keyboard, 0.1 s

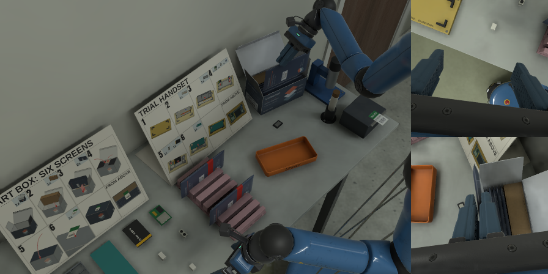R 270 1149 1223, -56 77 -32, -51 -2 86, 9. L 58 1160 490, -45 88 16, 56 14 82, 94. Base. Camera 1390, 0 79 61, 100 0 0

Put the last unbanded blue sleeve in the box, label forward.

R> f7 x1
